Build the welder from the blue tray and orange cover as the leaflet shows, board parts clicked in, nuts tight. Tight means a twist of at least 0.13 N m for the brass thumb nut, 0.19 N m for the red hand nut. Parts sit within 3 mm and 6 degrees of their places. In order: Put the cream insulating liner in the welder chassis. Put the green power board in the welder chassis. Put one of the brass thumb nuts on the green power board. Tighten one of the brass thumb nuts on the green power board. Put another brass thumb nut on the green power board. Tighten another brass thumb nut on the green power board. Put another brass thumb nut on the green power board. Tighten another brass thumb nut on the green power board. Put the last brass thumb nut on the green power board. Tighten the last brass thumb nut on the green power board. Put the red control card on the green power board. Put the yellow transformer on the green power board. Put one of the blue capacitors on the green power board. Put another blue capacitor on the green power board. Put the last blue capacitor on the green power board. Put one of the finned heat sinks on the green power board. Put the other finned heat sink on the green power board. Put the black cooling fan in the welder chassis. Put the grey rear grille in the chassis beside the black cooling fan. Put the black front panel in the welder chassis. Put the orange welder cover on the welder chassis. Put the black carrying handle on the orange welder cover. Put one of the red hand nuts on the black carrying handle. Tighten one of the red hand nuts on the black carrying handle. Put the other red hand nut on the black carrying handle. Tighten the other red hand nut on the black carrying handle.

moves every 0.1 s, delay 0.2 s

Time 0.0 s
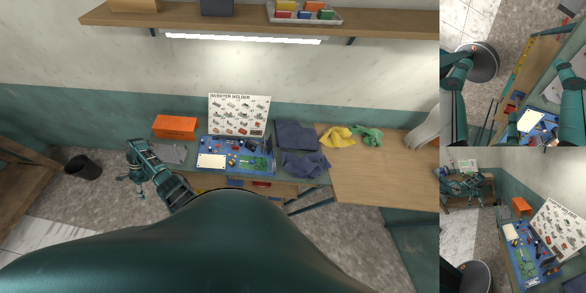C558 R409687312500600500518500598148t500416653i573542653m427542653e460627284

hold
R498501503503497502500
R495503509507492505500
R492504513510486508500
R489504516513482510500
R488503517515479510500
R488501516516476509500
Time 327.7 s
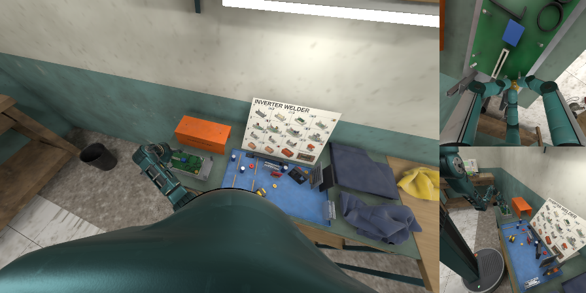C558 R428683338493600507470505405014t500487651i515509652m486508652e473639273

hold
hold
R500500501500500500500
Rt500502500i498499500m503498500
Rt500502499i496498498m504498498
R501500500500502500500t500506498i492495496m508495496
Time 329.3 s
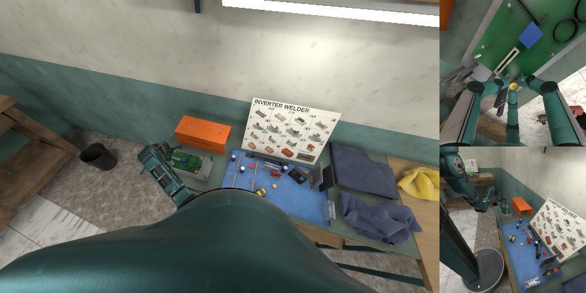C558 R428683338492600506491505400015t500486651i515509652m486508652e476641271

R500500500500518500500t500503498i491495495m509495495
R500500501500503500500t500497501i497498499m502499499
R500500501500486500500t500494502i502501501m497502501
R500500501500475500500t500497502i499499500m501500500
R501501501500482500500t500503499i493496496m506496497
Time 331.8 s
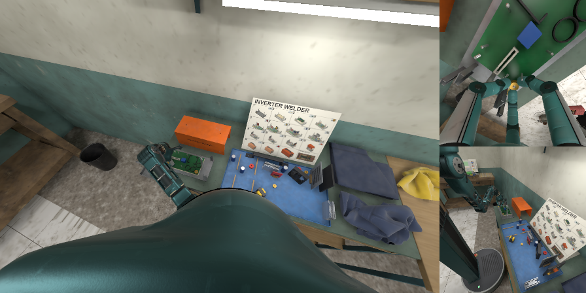C558 R428683338492600506490505401016t500487651i516509653m485509653e476641271

R500500501500502500500
R500499501500485500500i500500499m499500499
R500499501500475500500t500500501i500500499m501499500
R501500500500482500500t500501500i497498499m502499500
R501500500500497500500t500504498i492496497m507496497
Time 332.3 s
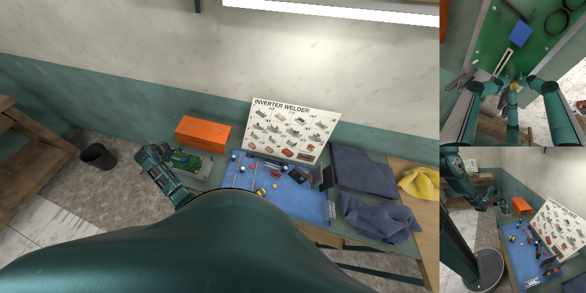C558 R428683338492600506481505402019t500484652i516509652m484509651e474640272

R500500500500515500500t500508496i488493494m511494494
R500500501500526500500t500508496i488493494m512493494
R500500501500518500500t500503498i492495496m508495496
R500500501500503500500t500497501i498499499m502499499
R500500501500486500500t500493502i502501501m498501501
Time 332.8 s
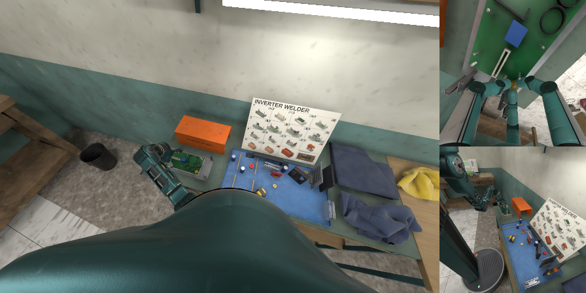C558 R428683338493600507469505405013t500488650i514508651m486508651e474640272

R500500501500475500500t500497502i500500501m500500501
R500500501501482500500t500503500i494497498m506497498
R500500501501497500500t500509496i488493494m511493494
R500500501500515500500t500509496i487492493m513493493
R500500501500526500500
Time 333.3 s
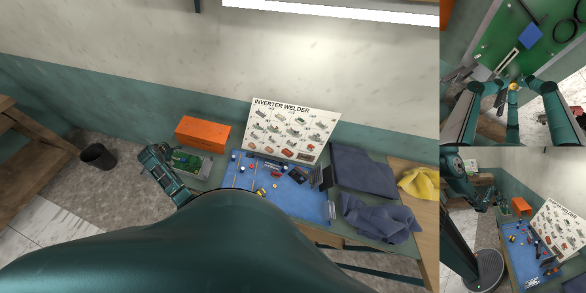C558 R428683338492600506491505401015t500486651i515509652m486508652e476641271

R500500501500518500500t500502499i491495496m508495496
R500500501500503500500t500497501i498499499m502499499
R500500501500486500500t500493503i502501501m498501501
R500500501500476500500t500493502i502501500m497502501
R501500501500482500500i502501500
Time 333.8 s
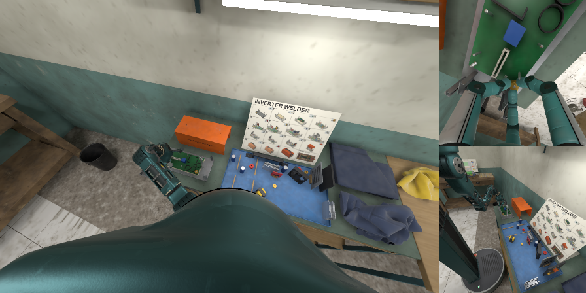C558 R428683338493600507472505404014t500487650i515508652m486508652e473639272

hold
hold
hold
Rm501500500
R500500501500502500500t500503499i496498498m505497498
R500500501500514500500t500507497i491495496m510494495
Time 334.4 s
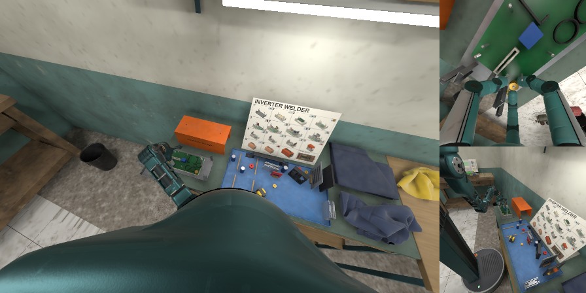C558 R428683338492600505493505400022t500481652i516509652m483510652e476641271

R500500501500525500500t500500501i501500501m499500501
R500500500501518500500m498501501
R500500500500503500500t500496502i503502502
R500500500500485500500m498501500
R501500501500475500500t500502500i498499500m501499500
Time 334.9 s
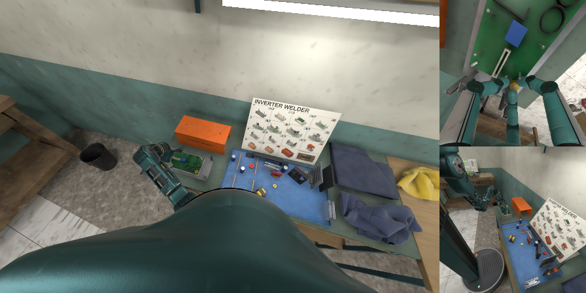C558 R428683338493599508469505405019t500483652i516509652m485509652e473639272

R501500500500482500500t500504498i495497497m504497498
R501500500500497500500t500507497i490494495m509495496
R500500501500515500500t500510495i486492492m514492493
R500500502500526500500i487493493
R500499502501518500500t500504498i492495496m510494495
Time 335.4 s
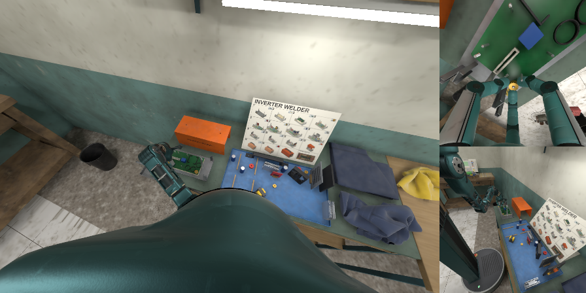C558 R428683338492600505493505400016t500485651i514508652m485509652e476641271

R500499501501503500500t500498501i498499499m503498499
R500500501500486500500t500494502i502501501m498501500
R500500502500476500500t500497502i499500500m501499500
R501500501500483500500t500503499i494496497m507496497
R501500501500498500500t500509497i488493494m513493494
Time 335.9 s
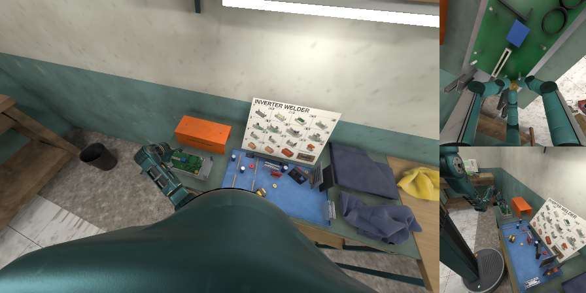C558 R428683338493600507479505402016t500485651i515508652m485508652e475640272

R500500501500515500500t500509496i486492493m514492493
R500500501500525500500t500505497i490494495m510494494
R500500501500518500500t500500499i497498499m503498499
R500500501501504500500t500498501i501501500m499501500
R500500501500486500500t500497501i502501500m498501500
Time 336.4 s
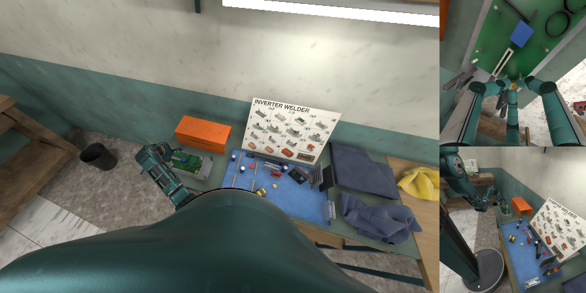C558 R428683338493600507474505403013t500488650i514508652m486508652e474640272

R500500501500475500500i498499499m502499499
R501500501500483500500t500502499i493496497m507496497
R501500500500498500500t500506497i488493494m512493494
R500500501500515500500t500508497i486492493m514492493
R500500501500525500500t500505498i490494495m510494495
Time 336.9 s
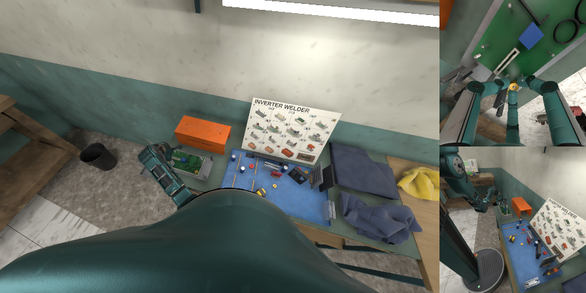C558 R428683338492600505492505400017t500485651i515509652m485509652e476641271

R500499501501518500500t500501500i497498499m503498499
R500500501501503500500t500498500i501501500m499501500
R500500501500486500500t500497500
R500500501500475500500t500497501i498499499m502499499
R501500501500482500500t500502500i493496497m507496497
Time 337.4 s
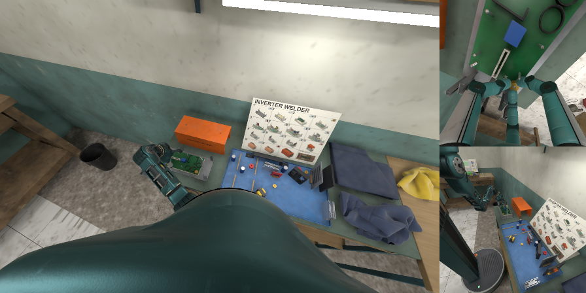C558 R428683338493599508471505404015t500487650i515509652m485509652e474640272

R501500500500498500500t500507498i488493495m512493495
R501500501500515500500t500509496i486492493m514492493
R500500501500525500500t500506498i490494495m510494495
R500500501500518500500t500501500i497499499m503498499
R500500501500503500500t500497501i501501500m499501500
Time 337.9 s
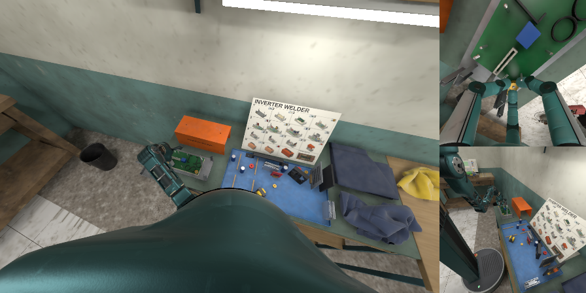C558 R428683338492600506489505401013t500487651i514508652m486508652e475640272

R500500501500486500500i501501500
R500500501500475500500t500496502i499499500m501499500
R501500500500482500500
R501500500500497500500
R500501501500515500500i497498500m502499500
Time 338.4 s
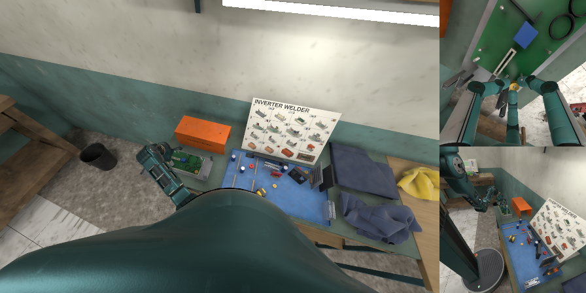C558 R428683338492600505489505401017t500485651i516509652m484509652e476641271

R500501501500526500500t500497500i501500500m500500499
R500500501501518500500
R500500500501503500500t500498500m500500499
R500500500500485500500
R501500501499474500500t500503500i499499500
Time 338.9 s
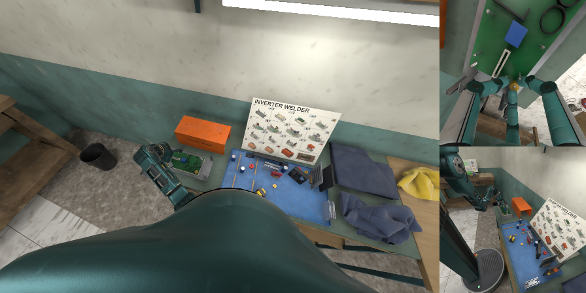C558 R428683338493599508469505405020t500481653i516509653m484509653e473640272

R501500501500482500500t500504498i495497497m504498498
R501500501501498500500t500507497i490494495m509495496
R500500501500515500500t500509495i486492492m514492493
R500499501500525500500
R500499501500518500500t500503498i491495495m509495495
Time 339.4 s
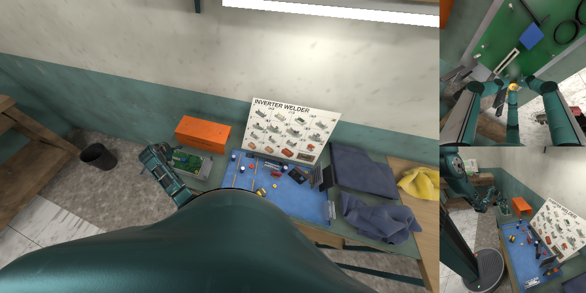C558 R428683338491599505493505400018t500484652i515509652m485509652e476641271

R500499502500504500500t500498501i498499499m502499499
R500499502500486500500t500494503i503501501m498501501
R500499502501475500500t500494503i503502501m498501501
R501499501501482500500m498501501
hold
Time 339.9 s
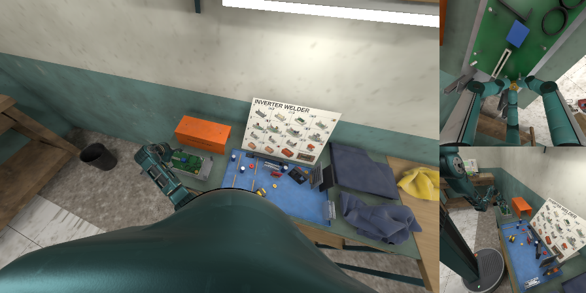C558 R428683338492600506479504402016t500485651i515509652m485509652e475640272

R501500501500499500500i501501501
hold
hold
R501500500500502500500t500500499
R501501499500504500500t500504499i498499500m503498499
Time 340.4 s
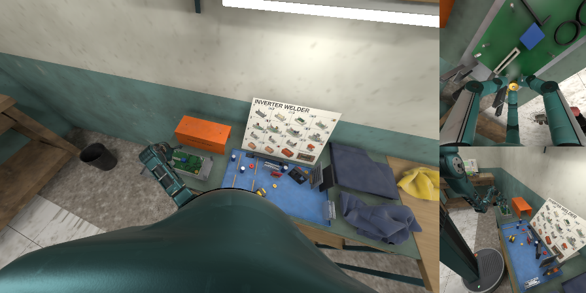C558 R428683338491599505495505400022t500481653i516509653m483510653e477641271

R500501499500503499500t500506500i495497500m505497500
Rt500505500
Rt500505500i495497500m500500499
Rt500506497i491495495m509495495
Rt500519489i476486483m525485483
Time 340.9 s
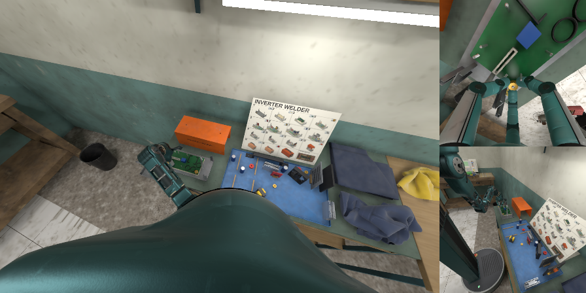C558 R428683337492600506491505401015t500485653i514508654m485509654e476641271

Rt500524484i470483475m532482476
Rt500523486i471484478m531482477
R500499500500502501500t500522486
R500499500500508501500
R500499500501514500500
R499499500501516499500
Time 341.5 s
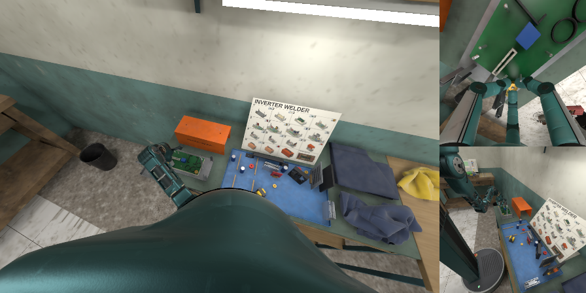C558 R428683337492600505490505401011t500488652i511507652m486508652e476641271

R500499500500516500500i472485479
R500499500500510500500t500523485i470483476m532481475
Rt500526483i467482472m535480471
Rt500528480i464480467m538478466
Rt500529479i463479465m539477464
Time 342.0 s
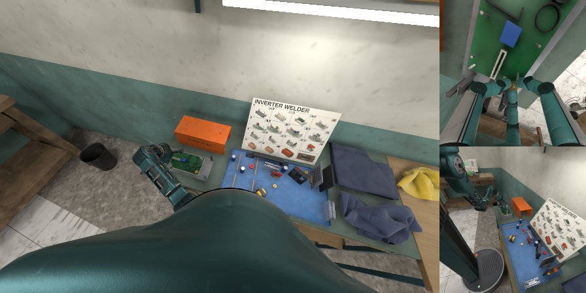C558 R428683337494599508466505406011t500488651i512507652m486508652e473639272

Ri463479465
hold
hold
R500498499
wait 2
Rt500523485i469484476m532482475
Rt500508496i488494494m512493494
Rt500499500i500500501m500500501
Rt500499500i501500500m499500500
Rt500499499i501501499m499501499
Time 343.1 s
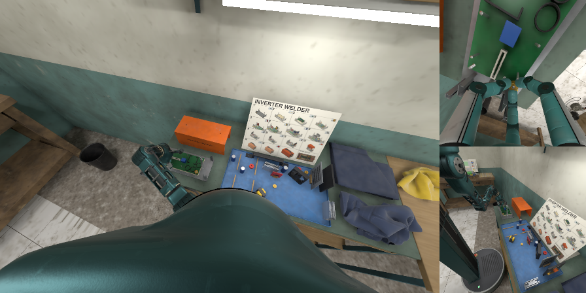C558 R428683337494600508466505406012t500487651i512507652m486508653e473639272

R500500500t500499499i501501499m499501499
Rt500499499
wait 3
Rt500499501i501501500
Rt500498501
R500501500t500498501
Rt500498501
hold
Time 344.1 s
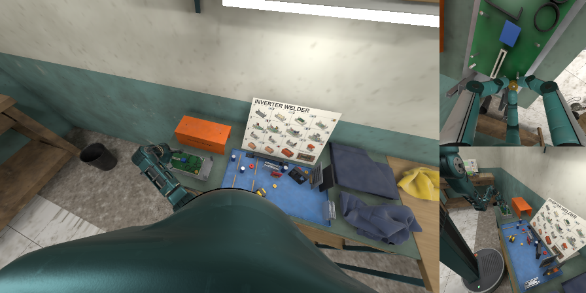C558 R428683337494599508465505406019t500483652i516509652m484509652e473639272

hold
R500500500500486500500t500499500
R501500501500474500500i501500500
R502500501500481500500
R501500500500493501500
R500500500
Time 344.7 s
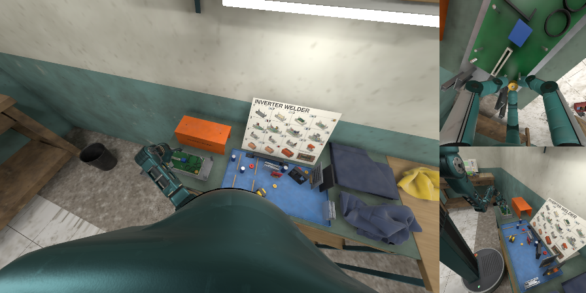C558 R428683337493600506485505401021t500481652i516509652m484509652e476641271

hold
Rt500502500i498499500m503499500
Rt500505500i496498500m504497500
R500500500500501500500
R500500500500507500500t500505500i496497500m500500499
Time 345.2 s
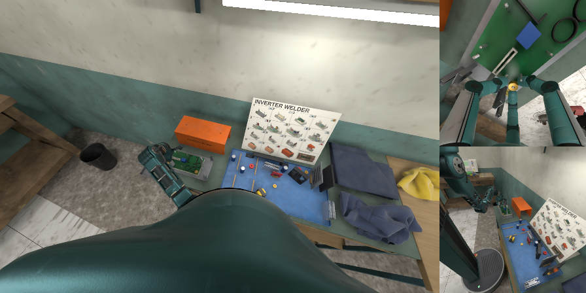C558 R428683337492599506491505401021t500481652i516509652m484509653e477641270

R500500500500514500500t500502500i499500500m500500499
R500500500500516500500t500512494i484491491m518490490
R500500500500515500500t500521487i473484480m530482479
R500500500500510500500t500522486i471483477m532482477
hold
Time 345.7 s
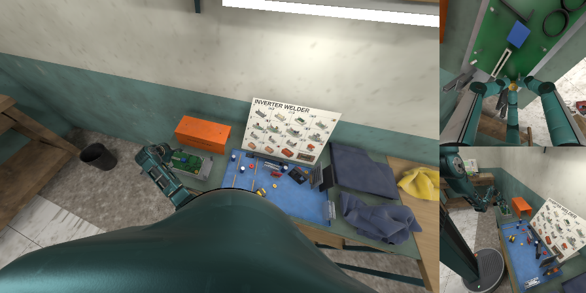C558 R428683337493599507474505404014t500487652i513508653m485509652e474640271

R500499500
Rt500522486i470483477m532482476
Rt500525483i467482472m535480471
Rt500528481i464480468m538478467
Rt500527482i465480469
Rt500521487i470484477m532482476
R500498500t500520488i472485479m530483478
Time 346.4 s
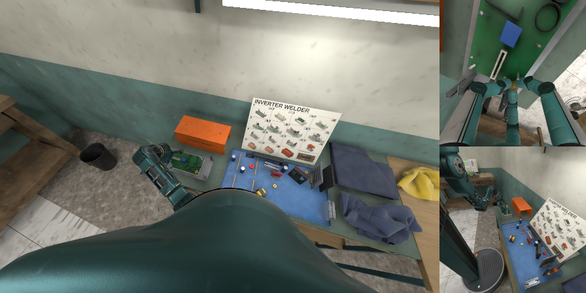C558 R428683337493599508466505406011t500488651i512507652m487508652e473639272

Ri471485479
Ri471485478
Ri471485478
Rt500511495i484492491m517491491
Rt500501500i499500500m501500500
Rt500499500i501500500m499500500
Rt500499499i501501499m499501499
Rt500498499i501501499m499501499
hold
R500500499
hold
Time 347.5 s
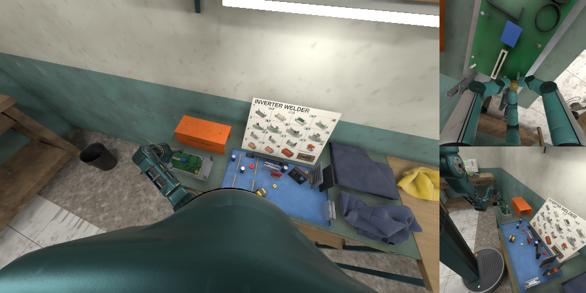C558 R428683337493599508466505406016t500486652i515508652m484509653e473639272

hold
Rt500499500
Rt500498500i501500500
Rt500497501
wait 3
R500501500
hold
hold
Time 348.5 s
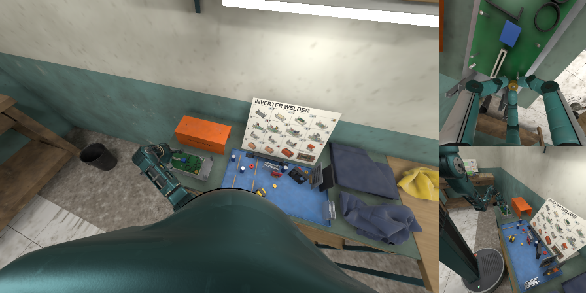C558 R428683337493599508466505406020t500482652i516509652m484509652e473639272

hold
R501500500500486500500
R501500501500474500500
R501499501500481500500
R500499500500493500500
Ri501500501
